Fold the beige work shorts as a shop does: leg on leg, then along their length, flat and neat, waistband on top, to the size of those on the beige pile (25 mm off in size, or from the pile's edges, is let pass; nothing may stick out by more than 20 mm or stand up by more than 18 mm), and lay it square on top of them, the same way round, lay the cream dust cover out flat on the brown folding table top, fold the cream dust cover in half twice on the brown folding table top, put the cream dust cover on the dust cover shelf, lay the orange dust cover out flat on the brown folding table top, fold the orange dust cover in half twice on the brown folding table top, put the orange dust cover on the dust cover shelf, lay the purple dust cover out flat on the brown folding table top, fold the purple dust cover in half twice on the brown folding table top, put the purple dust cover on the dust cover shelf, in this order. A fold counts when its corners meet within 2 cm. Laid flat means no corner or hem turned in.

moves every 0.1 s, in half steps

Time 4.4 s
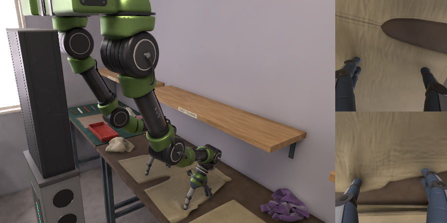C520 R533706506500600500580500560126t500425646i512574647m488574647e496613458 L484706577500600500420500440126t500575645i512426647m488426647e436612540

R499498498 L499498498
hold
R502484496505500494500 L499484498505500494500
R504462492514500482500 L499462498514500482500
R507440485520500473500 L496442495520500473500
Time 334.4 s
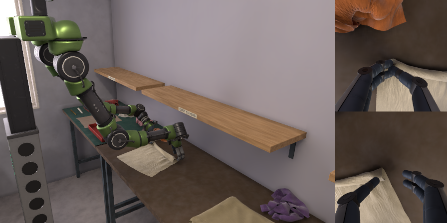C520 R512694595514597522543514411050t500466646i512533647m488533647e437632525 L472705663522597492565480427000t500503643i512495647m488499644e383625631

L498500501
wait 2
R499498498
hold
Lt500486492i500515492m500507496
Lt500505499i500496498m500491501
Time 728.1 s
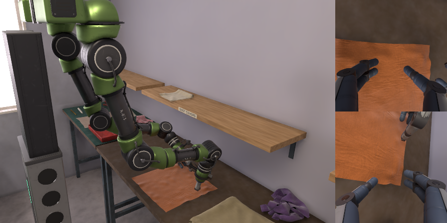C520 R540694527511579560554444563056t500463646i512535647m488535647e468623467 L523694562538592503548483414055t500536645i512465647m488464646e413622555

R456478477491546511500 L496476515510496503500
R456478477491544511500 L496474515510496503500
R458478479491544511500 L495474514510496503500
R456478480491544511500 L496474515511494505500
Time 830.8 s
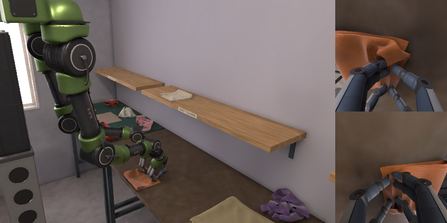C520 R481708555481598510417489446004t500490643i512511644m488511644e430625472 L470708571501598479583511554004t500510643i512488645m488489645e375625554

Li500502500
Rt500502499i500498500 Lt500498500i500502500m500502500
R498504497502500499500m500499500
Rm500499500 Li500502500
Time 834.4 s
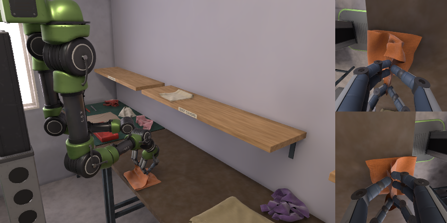C520 R471691547483598511417492445000t500491644i512509645m488508645e420626458 L460691564503598480583509555000t500508644i512492645m488492646e360626550

R459476471 L458474473
R460476472 L460474475
R461480474 L461480474
R469492478t500503499i500497499m500497499 L468494479t500495498i500504499m500505498
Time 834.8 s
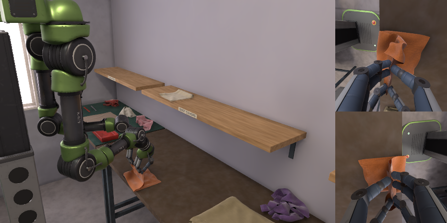C520 R465687543483598511417492445000t500491644i512509645m488508645e416626452 L454687560503598480583509555000t500508644i512492645m488492646e353626549

R474508482t500505498i500496499m500496499 L473510483t500493497i500505498m500506497
R479522485t500503499i500497499m500497499 L478522486t500495498i500504499m500505498
R482528486t500504499 L482528489i500503499
R491530491t500505498i500496499m500496499 L491528494t500494498i500504499m500506498
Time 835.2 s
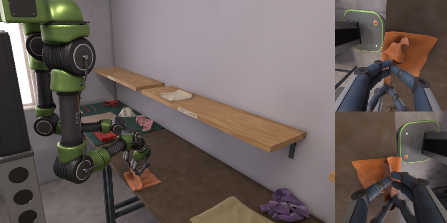C520 R461689540483598511417492445000t500491644i512508645m488508645e415626449 L451689557503598480583509555000t500507644i512492646m488492646e349626549

R498530497t500507497i500494498m500495498 L497528500t500493497i500505498m500507497
R505528504t500508496i500493497m500493497 L505528504t500491496i500507497m500509496
R509528506t500510496i500492497m500492497 L507528507t500490495i500508497m500510496
R510528507t500511494i500491496m500491496 L510528507t500488494i500509496m500511495
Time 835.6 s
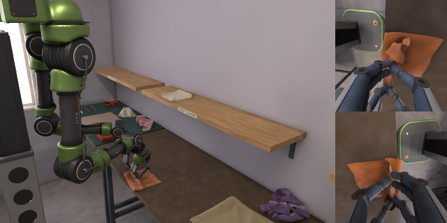C520 R461694541483598511417492445000t500492644i512508645m488508645e415626450 L451694557502598479583509555000t500507644i512493646m488492646e350626549

R511528505t500511495 L510528507
R508520504 L506520505
hold
hold
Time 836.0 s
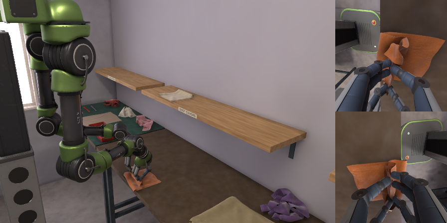C520 R463698542483598511417492445000t500492644i512508645m488508645e416626451 L452698558502598479583509554000t500507644i512493646m488492646e352626549

hold
hold
R494486495 L493488497
R489474491 L487476492
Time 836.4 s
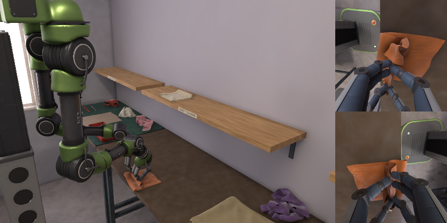C520 R462697541483598511417492445000t500492644i512508645m488508645e416626451 L452697558503598479583509555000t500507644i512493646m488492646e352626549

R482464486 L482466489
R479462485 L479460488
R478460484 L478458486
R478460484 L476460488
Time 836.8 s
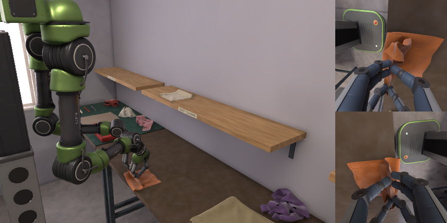C520 R460691539483598511417492445000t500492644i512508645m488508645e415626448 L449691556503598480583509555000t500507644i512493646m488492646e348626549

R473466480 L470464482
R468470476 L465470479
R463474473 L461474474
R459476471 L458476473
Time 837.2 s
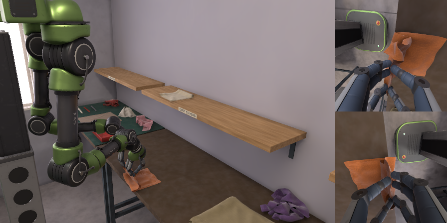C520 R455687536483598511417492445000t500492644i512508645m488508645e413625443 L444687553503598480583509555000t500507644i512493646m488492646e343625549

R459478471 L458476473
R457480472498500501500 L457478474
R457490472498500504500 L456488473500500503500
R456502470495500506500 L454500471496500505500
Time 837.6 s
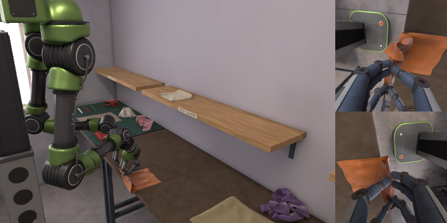C520 R448684532483598510417491445000t500492644i512508645m488508645e411624437 L438684549502598480583509555000t500507644i512493646m488492646e336624550

R454512467494500509500 L450510469494500509500
R451516466493500510500 L450514469493500510500
R451518466493500510500 L449518468494500512500
R451520466493500510500 L452520468493500510500
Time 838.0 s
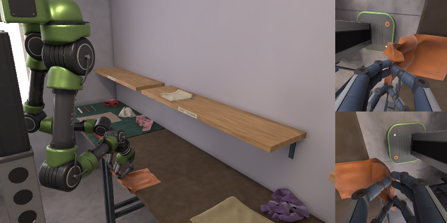C520 R441687527478597507417485446000t500492644i512508645m488508645e411622433 L430686544497597476583516554000t500507644i512493646m488492646e332622551

R456526470493500510500 L457526472493500510500
R463534473494500509500 L461534477493500510500
R468540476494500509500 L465538479494500509500
R472542478494500509500 L469540481496500508500
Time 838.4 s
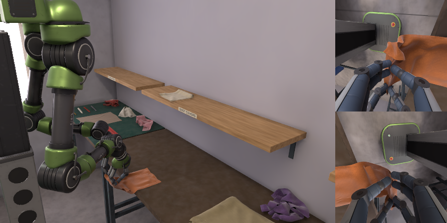C520 R435692523473596504418479447000t500492644i512508645m488508645e411622430 L424691540492596473582522554000t500507644i512493646m488492646e329622553

R473544480494500509500 L470542482496500508500
R474540482 L473540483495500506500
R479530485496500505500 L478530486496500505500
hold
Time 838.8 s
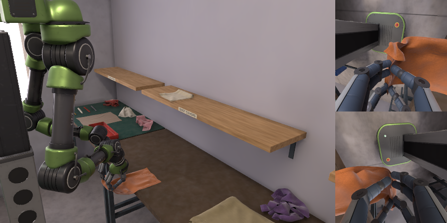C520 R431697520469595502419475447000t500492644i512508645m488508645e412621429 L420697537489595471581525553000t500507644i512493646m488492646e329621554

R494508495 L493508497
hold
hold
hold
R509496506502500499500 L506496508
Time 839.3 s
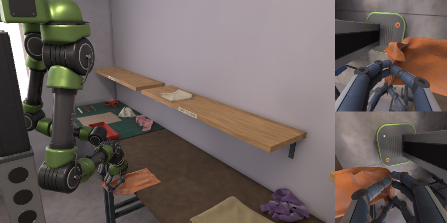C520 R430698520469595501419474447000t500492644i512508645m488508645e412621429 L420698537489595471581526553000t500507644i512493646m488492646e329621554

R518492511 L515492514502500499500
R525488517502500496500 L521488519502500496500
R526486518 L525486521
R527484520502500496500 L528486522502500496500
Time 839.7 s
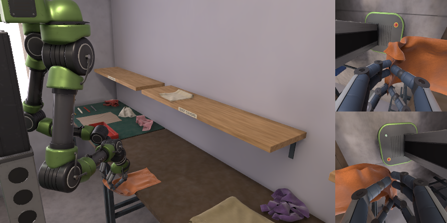C520 R433697522470595502419476447000t500492644i512508645m488508645e412622431 L423696539490595471581525553000t500507644i512492646m488492646e330622553

R528484519502500496500 L528486522502500496500
R528484519504500495500 L528484522504500495500
R528482519503500493500 L527482520505500494500
R528480519504500492500 L527480520505500494500
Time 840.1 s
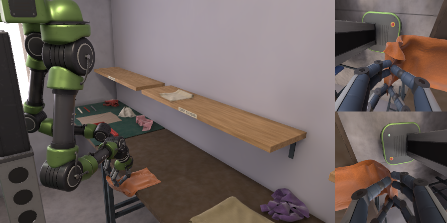C520 R438694526472596504418478446000t500492644i512508645m488508645e412623433 L427694542492596472582522554000t500507644i512493646m488492646e332622551

R528480519504500492500 L528480519505500494500
R530480518504500492500 L530478520505500494500
R530480518504500492500 L530480520507500493500
R527482517505500494500 L527482520506500491500
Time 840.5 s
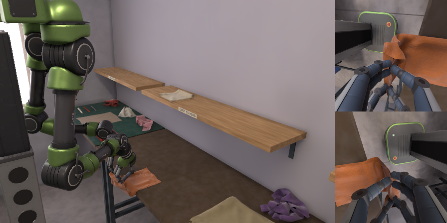C520 R442691529476597506418483446000t500492644i512508645m488508645e412623436 L432691545496597475582518554000t500507644i512493646m488492646e334623550

R527486517505500494500 L526486518506500491500
R525488517504500492500 L526488518504500492500
R525490517506500491500 L526490518505500494500
R526490516506500491500 L526490518505500494500
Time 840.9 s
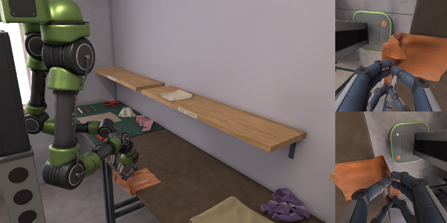C520 R446689532480598508417487446000t500492644i512508645m488508645e412624437 L436689548500597478583513554000t500507644i512493646m488492646e336624550

R526490516 L525490517505500494500
R520492510504500495500
L509496506
hold
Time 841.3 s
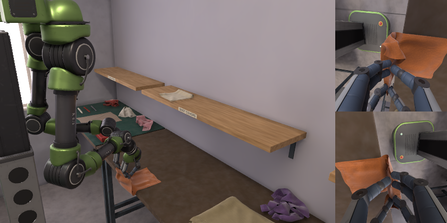C520 R450688534483598510417491445000t500492644i512508645m488508645e412624439 L439688550502598480583510555000t500507644i512493646m488492646e338624550

hold
hold
R505496504 L505494504
R513492508 L511490509
R518486511 L518486514
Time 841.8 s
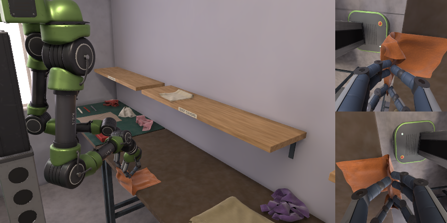C520 R451688534483598511417492445000t500492644i512508645m488508645e412624440 L440688551502598480583509555000t500507644i512493646m488492646e339624550

R519484513 L521484515
R522484514 L522484516
R522486514 L522486516
R526494516 L525492517
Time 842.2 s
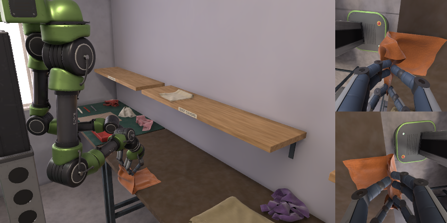C520 R454685537483598511417492445000t500492644i512508645m488508645e413625443 L444685553502598480583509555000t500507644i512493646m488492646e342625549

R527502517 L527500520
R531506519 L531506522
R534510520 L532510524
R535510521 L532512524
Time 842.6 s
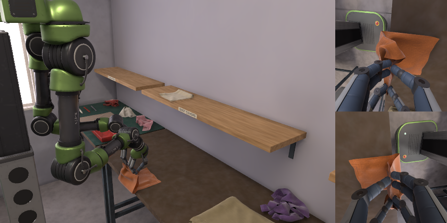C520 R459686540483598511417491445000t500492644i512508645m488508645e414626447 L449686556502598480583509554000t500507644i512493646m488492646e347626549

R535512521 L531512522
R530516518 L527516520
R526520516 L525520517
R522524514 L521524515
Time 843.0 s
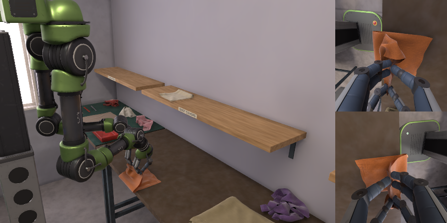C520 R464689543483598511417491445000t500492644i512508645m488508645e417626452 L453688560502598479583510554000t500507644i512493646m488492646e352626549

R521526512 L519526513
R518526511 L518526514
R518526511 L517526513
R513518508 L513518511
